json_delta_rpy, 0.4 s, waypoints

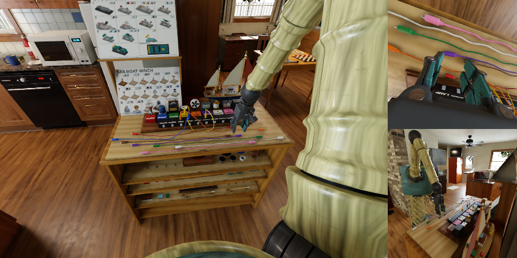R 593 -587 78, 15 -5 -99, 36 93 1, 48. Base. Head -29 39. Camera 124 -43 620, 67 -38 -64, -49 -87 0

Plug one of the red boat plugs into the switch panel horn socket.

{"arm": {"position": {"x": 11.7, "y": -2.4, "z": -3.5}, "rotation": {"roll": 1.3, "pitch": 3.3, "yaw": -0.9}, "grip": 0.36}, "base": {"forward": 0.2, "left": 0.0, "turn_left": 0.1}}
